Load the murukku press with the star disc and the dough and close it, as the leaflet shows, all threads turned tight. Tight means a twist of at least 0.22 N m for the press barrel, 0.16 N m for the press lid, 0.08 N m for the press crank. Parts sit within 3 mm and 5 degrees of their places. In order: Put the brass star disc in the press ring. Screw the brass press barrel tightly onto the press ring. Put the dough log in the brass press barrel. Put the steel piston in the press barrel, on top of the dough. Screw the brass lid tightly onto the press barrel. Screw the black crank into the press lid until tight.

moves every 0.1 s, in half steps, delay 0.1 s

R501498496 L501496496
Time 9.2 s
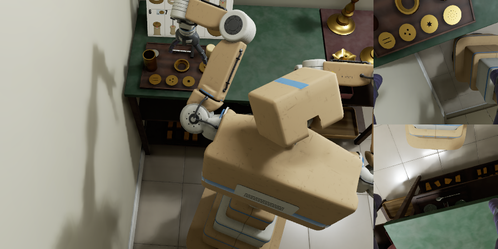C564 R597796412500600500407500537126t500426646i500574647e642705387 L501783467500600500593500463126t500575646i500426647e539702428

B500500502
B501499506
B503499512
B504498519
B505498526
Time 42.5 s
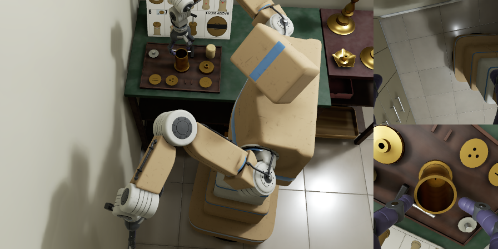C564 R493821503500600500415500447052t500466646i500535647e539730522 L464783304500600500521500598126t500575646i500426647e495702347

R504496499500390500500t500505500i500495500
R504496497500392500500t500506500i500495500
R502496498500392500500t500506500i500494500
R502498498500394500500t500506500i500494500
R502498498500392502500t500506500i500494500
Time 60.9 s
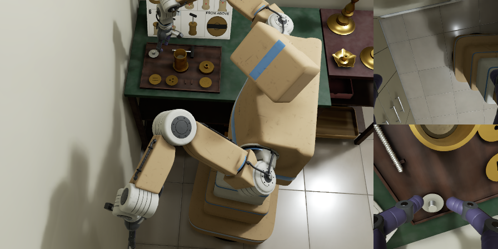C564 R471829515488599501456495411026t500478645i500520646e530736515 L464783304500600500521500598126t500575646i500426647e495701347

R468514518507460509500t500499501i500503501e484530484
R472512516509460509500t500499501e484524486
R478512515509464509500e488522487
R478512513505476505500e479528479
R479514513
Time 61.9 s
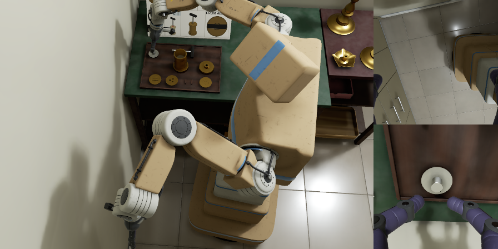C564 R458838522480598501493500400027t500478646i500521647e523747508 L464783304500600500521500598126t500575646i500426647e495701347

R504498497
R504500497
R506516497
R505530495
R503538496
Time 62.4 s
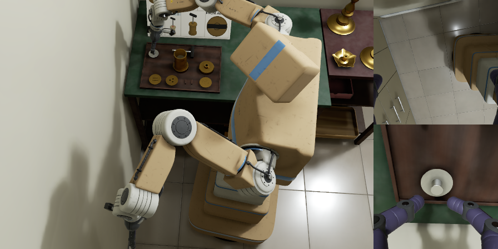C564 R459841522480598501493500400027t500478646i500521647e523748507 L464783304500600500521500598126t500575646i500426647e495701347

R504536497502500502500
R506522497
hold
hold
Rt500505500i500495500
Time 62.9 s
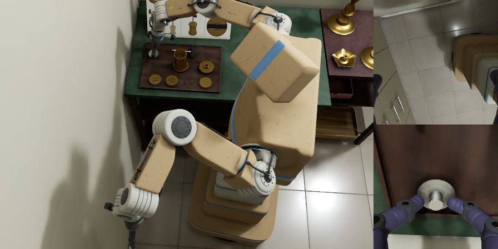C564 R459847522479598502493501400027t500478646i500521647e522753505 L464783304500600500521500598126t500575646i500426647e495701347

hold
Rt500505500i500495500
Rt500505500i500495500
Rt500505500i500495500
Rt500501499i500498499
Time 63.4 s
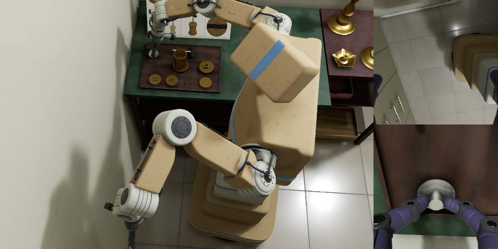C564 R459847522479598502493501400015t500484646i500516647e522753505 L464783304500600500521500598126t500575646i500426647e495701347

Rt500505497i500491496
Rt500510495i500484493
Rt500513495i500481492
hold
hold
hold
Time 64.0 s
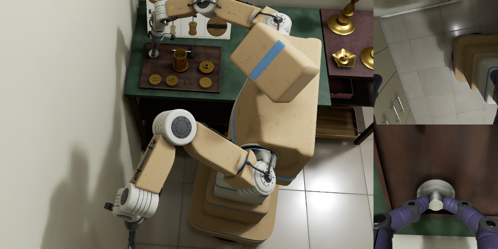C564 R459847522479598502493501400012t500486646i500514646e522753505 L464783304500600500521500598126t500575646i500426647e495701347

hold
hold
R506494499
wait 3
R504472497
R505444495
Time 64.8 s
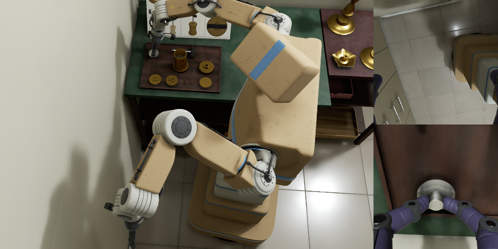C564 R459847522479598502493501400012t500486646i500514646e522753505 L464783304500600500521500598126t500575646i500426647e495701347

R509410495
R515396492500498498500
R528400484500488498500
R543418474499472496500
R560440468499448496500
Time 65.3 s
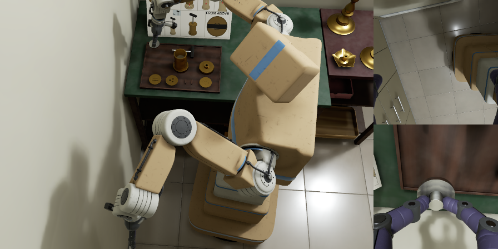C564 R462825520479598501499501400012t500486646i500514646e528738513 L464783304500600500521500598126t500575646i500426647e495701347

R572458462499428494500e542456531
R583472455499418496500e546462530
R586478450498416498500e549482532
R581482455498416500500e546496530
R570486463496420501500
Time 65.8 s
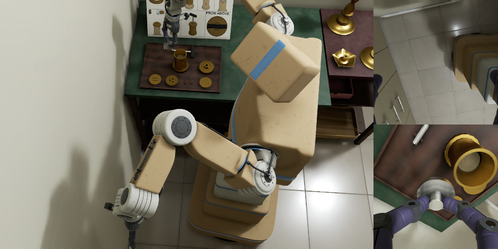C564 R482816509484598489561501420012t500486646i500514646e542728524 L464783304500600500521500598126t500575646i500426647e495701347

R556496468496446501500
R543504476498476500500
R524502485
hold
R504496497500500498500
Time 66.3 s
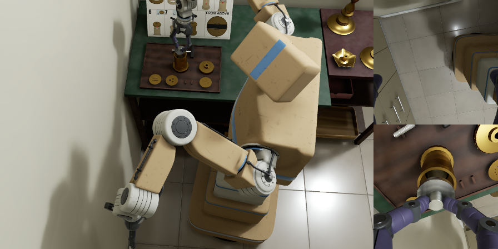C564 R492816503488598483583501444012t500486646i500514646e550728528 L464783304500600500521500598126t500575646i500426647e495701347

hold
R502500498
R504510497
R504522497
R504526499
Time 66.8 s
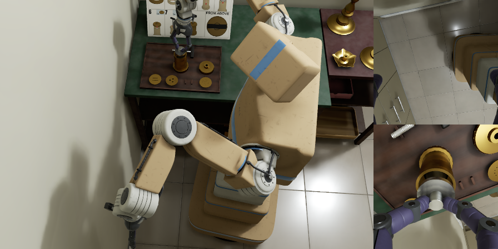C564 R492818503489598483583500444012t500486646i500514646e550729528 L464783304500600500521500598126t500575646i500426647e495701347

R502524500
R502520500
R504520499
R506514499
hold
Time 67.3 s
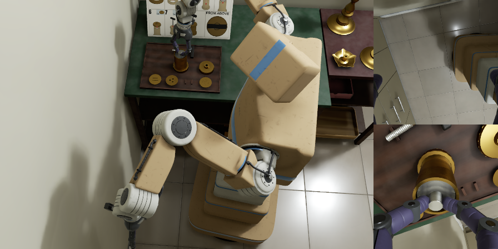C564 R492824503489598483583500444012t500485646i500514646e549732528 L464783304500600500521500598126t500575646i500426647e495701347

hold
hold
Rt500507498i500491497
Rt500501500i500499500
Rt500498500i500502500
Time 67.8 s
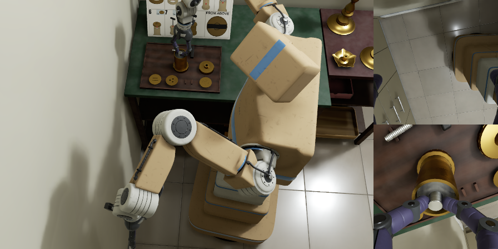C564 R492825503488598483583500444013t500485646i500514646e549733528 L464783304500600500521500598126t500575646i500426647e495701347

Rt500496500i500504500
Rt500497499
Rt500497500i500503500
hold
Rt500499500
Ri500501500
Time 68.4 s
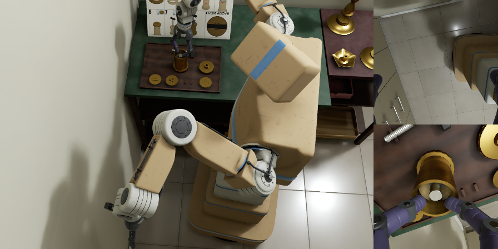C564 R493825503489598483583500444023t500480646i500519646e549733528 L464783304500600500521500598126t500575646i500426647e495701347

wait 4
R500498498
hold
R500498498
hold
hold
R504486497t500492500i500506500
R508476497t500478500i500518500
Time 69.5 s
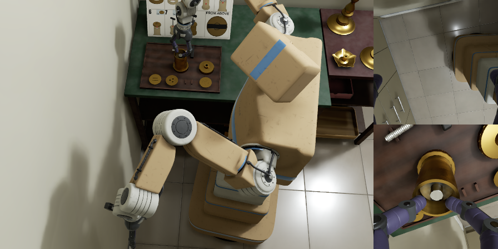C564 R492825503489598483583500444023t500480646i500520646e548733528 L464783304500600500521500598126t500575646i500426647e495701347

R520470497t500469500i500529500
R532474496500498500500t500478500
R536482495506484499500t500490500
R536490495510470501500
R536494495512462498500
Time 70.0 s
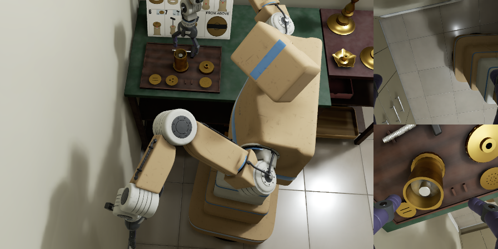C564 R498819503489598485587502450082t500450646i500548647e553731530 L464783304500600500521500598126t500575646i500426647e495701347

R540498495512458498500e502486498
R548502494512458498500
R554504493512458496500
R554508495512458496500
R550510495512458496500
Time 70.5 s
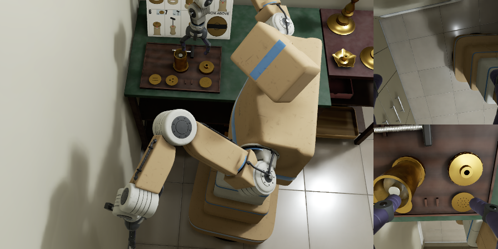C564 R510820502495600493599504486083t500449646i500549646e556728531 L464783304500600500521500598126t500575646i500426647e495701347

R546512494511458494500
R542516495509458493500
R536524495505472495500
R532532496504486497500e501526506
R524544497e499536506
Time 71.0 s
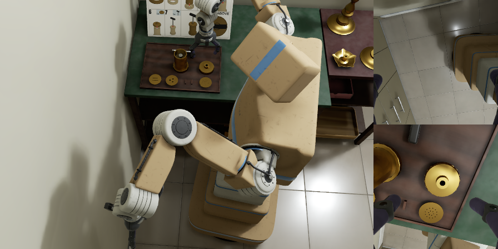C564 R521826501500600500598500518083t500449646i500549646e557730531 L464783304500600500521500598126t500575646i500426647e495701347

R514552498e492544501
R508550499e492538501
R504542497
R502530498
R502522498
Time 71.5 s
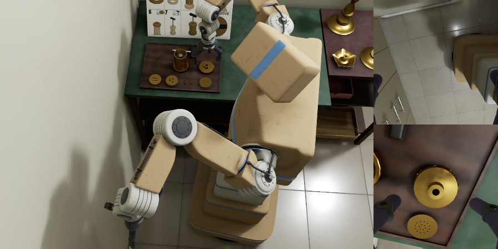C564 R523838501501600500598499519083t500449646i500549646e556739532 L464783304500600500521500598126t500575646i500426647e495701347

R502510498
hold
hold
hold
R504516499
R504532499
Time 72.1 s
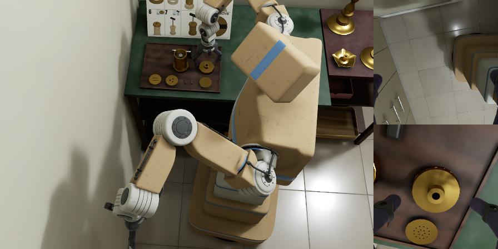C564 R523841501500600500598500519083t500449646i500549646e555741532 L464783304500600500521500598126t500575646i500426647e495701347

R502538498
R502536498e496530499
R502522498
R502506500
hold
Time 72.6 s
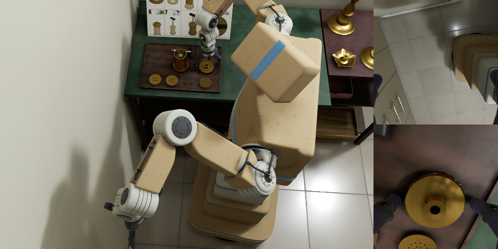C564 R523850501501600500598499519083t500449646i500549646e553747531 L464783304500600500521500598126t500575646i500426647e495701347

Rt500508500i500494500
Rt500514500i500488500
Ri500488500
Rt500496499i500498500
Rt500507499i500482498
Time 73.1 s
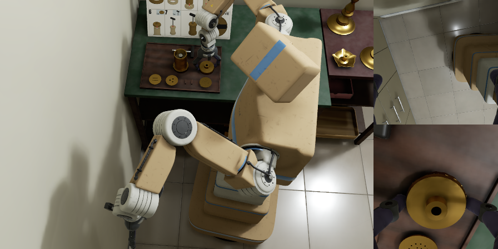C564 R523850501500600500598500519069t500458647i500543646e554747531 L464783304500600500521500598126t500575646i500426647e495701347

Rt500521496i500464492
Rt500532493i500455485
hold
Rt500536490i500453482
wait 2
R502472498
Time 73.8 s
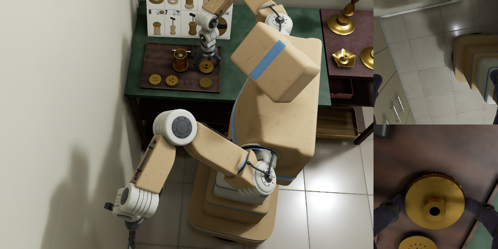C564 R523850501500600500598500519065t500458645i500540646e554747531 L464783304500600500521500598126t500575646i500426647e495701347

R502446498500498500500
R502418498500482500500
R498400498500464500500
R480396499500446500500
R460408501500434500500t500534491
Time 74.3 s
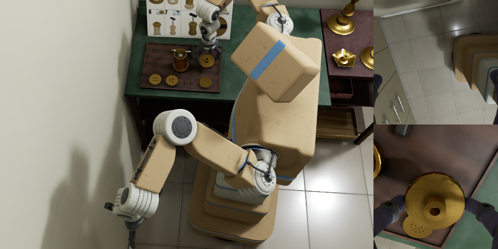C564 R523835501500600500595500532065t500458645i500540646e558740533 L464783304500600500521500598126t500575646i500426647e495701347

R432430503500426498500e454454476
R410448504502420500500e432446460
R402466503502420500500e426458455
R404474505500424500500e432472455
R426486502500448500500
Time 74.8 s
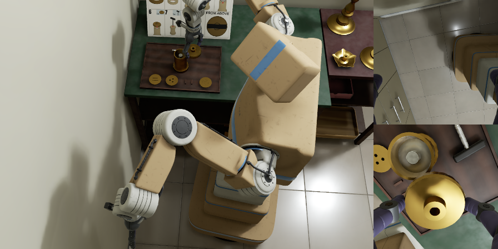C564 R504819502500600500555500584065t500458645i500540646e547728526 L464783304500600500521500598126t500575646i500426647e495701347

R450496501500476502500
R476500501500492502500
R496498501500498502500
R502496500
hold
